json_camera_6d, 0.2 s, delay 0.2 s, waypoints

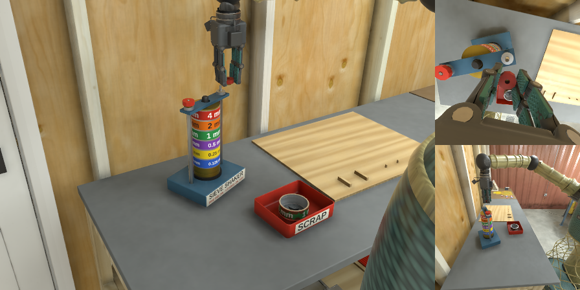R 29 -186 1152, 1 88 48, 91 -20 35, 29. Camera 718, 0 -88 -48
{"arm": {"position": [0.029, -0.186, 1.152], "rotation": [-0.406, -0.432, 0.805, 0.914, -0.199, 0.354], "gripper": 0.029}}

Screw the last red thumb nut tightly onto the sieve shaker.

{"arm": {"position": [0.024, -0.189, 1.156], "rotation": [-0.405, -0.432, 0.806, 0.914, -0.199, 0.353], "gripper": 0.019}}
